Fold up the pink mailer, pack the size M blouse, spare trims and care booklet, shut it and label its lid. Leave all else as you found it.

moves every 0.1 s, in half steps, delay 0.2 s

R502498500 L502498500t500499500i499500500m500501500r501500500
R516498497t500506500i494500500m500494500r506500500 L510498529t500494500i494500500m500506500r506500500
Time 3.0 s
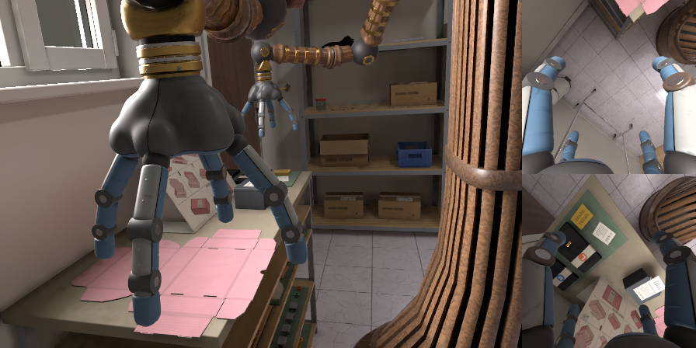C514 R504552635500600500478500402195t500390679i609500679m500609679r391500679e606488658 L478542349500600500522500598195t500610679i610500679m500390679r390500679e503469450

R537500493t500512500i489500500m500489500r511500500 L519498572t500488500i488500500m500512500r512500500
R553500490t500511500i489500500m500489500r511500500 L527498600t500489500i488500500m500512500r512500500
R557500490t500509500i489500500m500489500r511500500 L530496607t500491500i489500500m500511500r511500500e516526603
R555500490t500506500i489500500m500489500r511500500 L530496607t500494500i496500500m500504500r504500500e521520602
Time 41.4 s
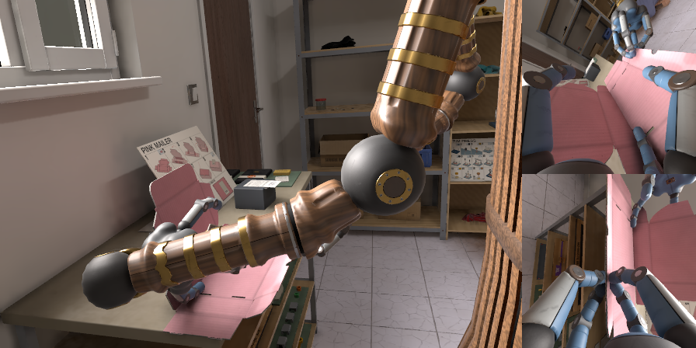C514 R511605478420552470448465578005t500487675i512500674m502512674r489499673e643516546 L465585445536526590589519459161t500591679i590500679m500410679r409499679e538535380

R500494500495500480500t501517488i473497479m493476482r524506482
R498492502494500475500 Lr457508483
R498490502494500473500 Lm501500500
R498492502496500476500
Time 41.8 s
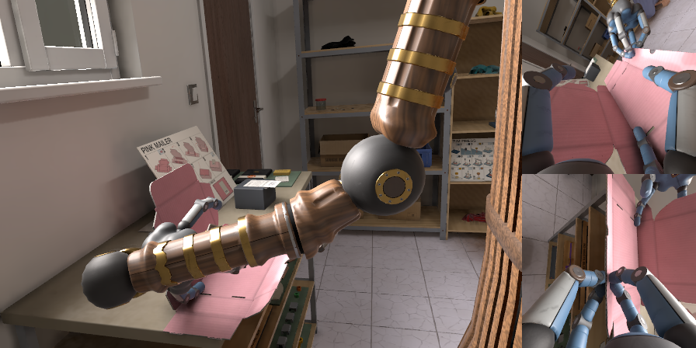C514 R510604478427561468445475580005t500487675i512500674m502512674r489499674e628511561 L465585445536526590589520459161t500591679i590500679m500410679r409499679e538535380

R498494500496498478500e410460556 Lm501500501
R500494502495498480500t501517488m492476482e394450556
R500494502495500482500t501517488m491476482e384444554
R500496502t501517488i472496479e417460536
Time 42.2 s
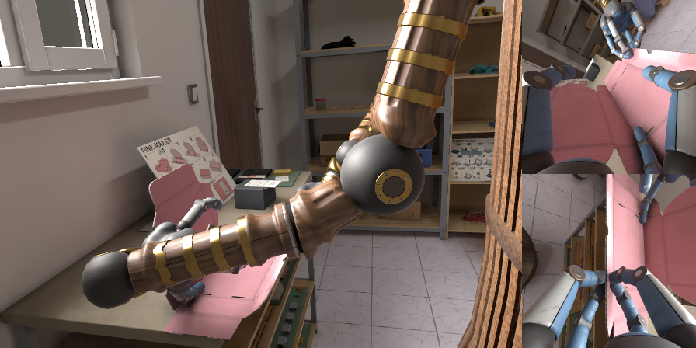C514 R509603478437570465442487580005t500487675i512500674m502512674r489499674e609503573 L465585445536526590589520459162t500591679i590500679m500409679r409500679e538535380

Rt501517488r524507482
Rt502517488 Lm500501500
Rt502517488m491476482
Rt502517488
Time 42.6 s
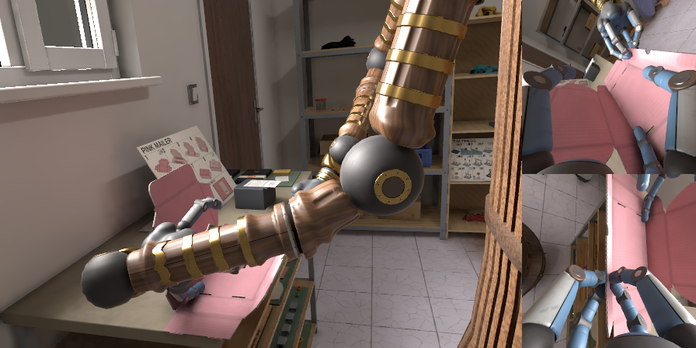C514 R509603478440571465442490581005t500487675i512500674m502512674r489499674e600499577 L465585445536526589589520458162t500591679i590500679m501409679r410500679e538535380

Rt502517488m490476482
R506498498t501513491i479497485m493482487r518503487 Lm500501499
R512498497503500508500t500505497i492499495m497493496r507502496 Lr457507483
R518496495507500521500t500499500i501500500m500501500r499500500 Lr457507484
R520494495508500525500t500499500i501500500 Lr457507484
R520494497508500523500t500499500i502500500m499502500r498500500
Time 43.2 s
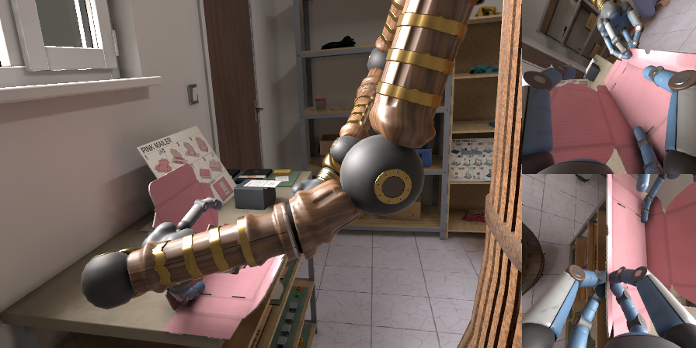C514 R510603478436569466442486581006t500486675i512500674m502512674r489499674e609502574 L464585445536526589589520458161t500591679i590500679m500410679r410501679e538535380

R524494500507500521500t500499499i502500499m500502499r498501499
R528492502505500518500t500495500i506500501m500506501r493501501
R540488505503500516500t500491501i509500503m499509503r488501503
R551484510503500512500t500490503i510500504m498510504r487502504
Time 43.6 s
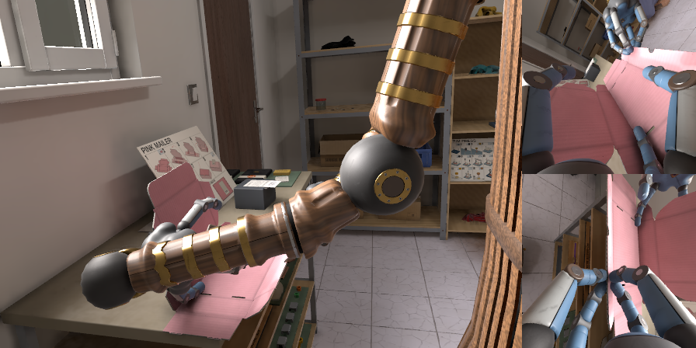C514 R514601478425559470446472579012t500483676i514500674m502515674r485499674e628507566 L465585445536526589589520458162t500591679i590500679m500410678r410500679e538535380

R563480515503500510500t500494502i508500503m498508503r488502503 Lm500500501
R565482515501500508500i506500502m499505502r495501502
R541488509m500503501r500500501 Lr457507483
R514496501500500502500t500499501m500502501
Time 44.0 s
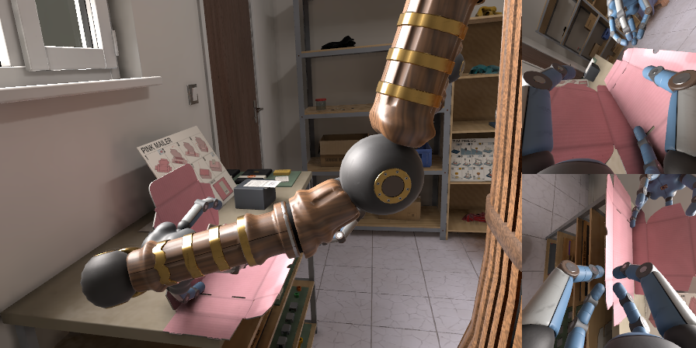C514 R526597481420553472449465579032t500473678i525500678m500525678r471500679e649503559 L465585445536527589589520458162t500591679i590500679m500409679r410500679e538535380

Lm501501500
hold
R498500498
hold
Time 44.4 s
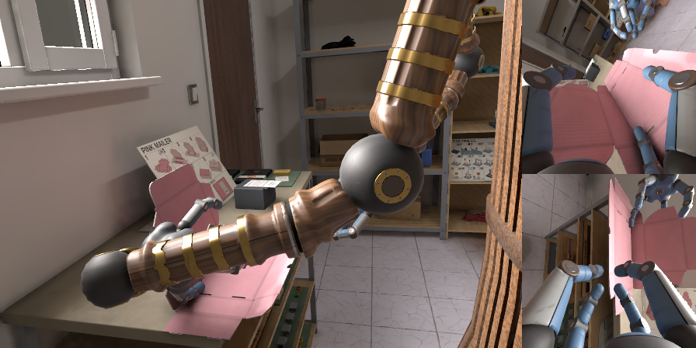C514 R529596482419552471449464579035t500472679i527500678m500527679r472500679e653503557 L465585445536527589589520458162t500591678i590500679m500409679r409500679e538535380

hold
R500498498
R500496496500500502500
R500496496e522504480
R500496496498500502500e524504476
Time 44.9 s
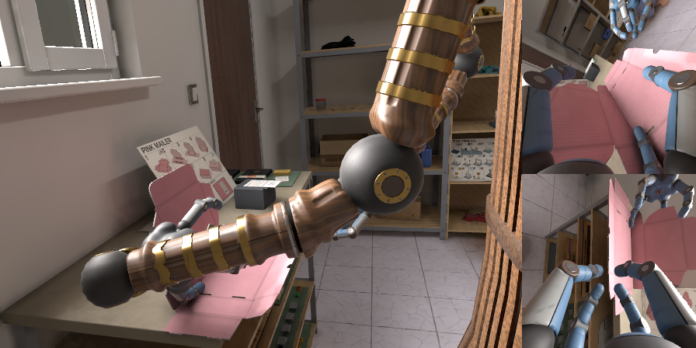C514 R529596482419551471450464579035t500472679i527500678m500527679r472500679e653503557 L465585445536527589589520458162t500591678i590500679m500409679r410500679e538535380

R500496494498500502500e522504478 Lr457506483
R500496494498500504500e524504476
R500494494e526506470
R500494494498500504500e529506466
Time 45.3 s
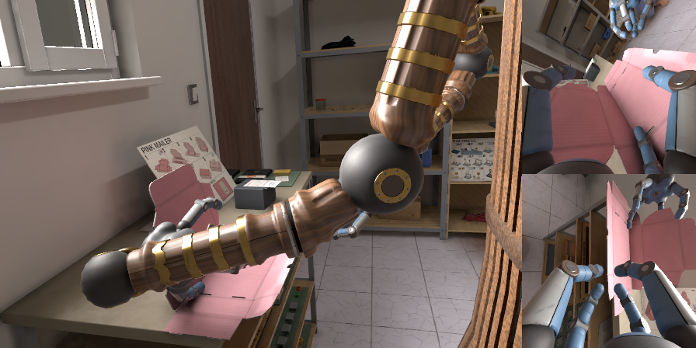C514 R529595481418549471450465579035t500472679i527500678m500527679r472500679e658504552 L465585445536527589589520458162t500591678i590500679m500409679r409500679e538535380

R500494494498500504500e529506462
R500496494498500504500e529506458 Lm500501500
R498494494e529508454
R498496494500500502500e530508452 Lr458506483
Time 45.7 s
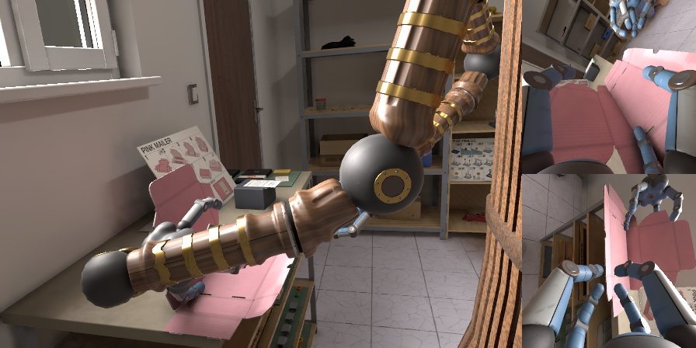C514 R530594480417547470452465580035t500472679i527500678m500527679r472500679e664505544 L465585445536527589589520458162t500591678i590500679m500409679r409500679e538535380

R500496494500500504500e530508450
R500498494e528508446
R500498494500500502500e526508442
R498498494e525508440
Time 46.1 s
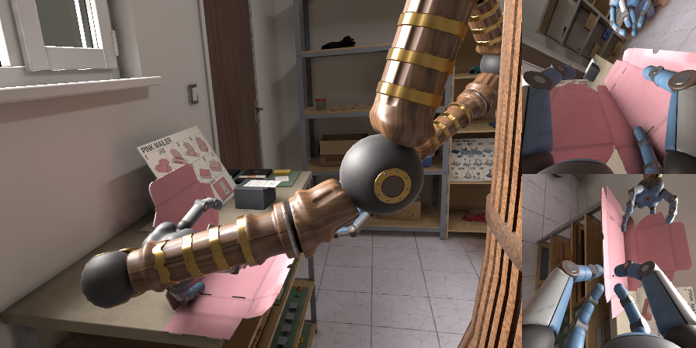C514 R530593479416545470452464580035t500472679i527500678m500527679r472500679e671507533 L465585445536527589589520458162t500591678i590500679m500409679r410500679e538535380

R498502496500498502500e521508439
R498504496e521510431
R498504496e517510435
R498504496e512508443
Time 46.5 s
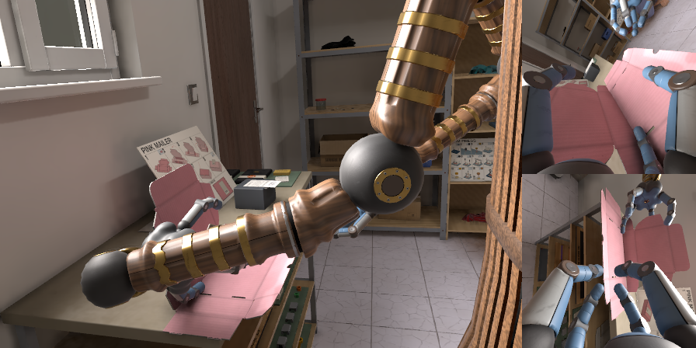C514 R529593478415543469452463580035t500472679i527500678m500527679r472500679e675508519 L465585445536527589589520458162t500591678i590500679m500409679r410500679e538535380

R498506498502500498500e510508441
R498508500e506508440
R498508502502500498500e504506442
R498508502e502506444
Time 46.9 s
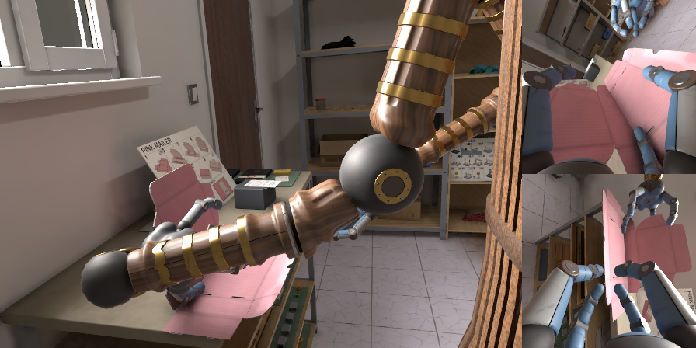C514 R529595478416544470452463580035t500472679i527500678m500527679r472500679e677510506 L465585445536527589589520458162t500591678i590500679m500409679r409500679e538535380

R500510502502500496500e500506446
R500510502e498506450
R500510502500500496500e496506452
R500510504500500494500e493506453
